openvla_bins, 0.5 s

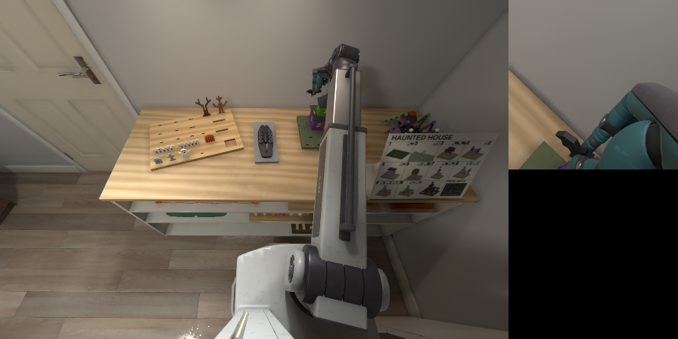R 277 -360 873, 0 54 84, -12 -83 54, 0, tips 21 37 123, 19 53 120, 5 29 74, -8 26 70, -17 29 63. Base. Head 0 57. Camera 799, 0 -54 -84

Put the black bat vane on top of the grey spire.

193 102 126 129 131 134 0 128 128 128 128 128 128 128 128 128 128 128 128 128 128 128 128 128 128 128 128
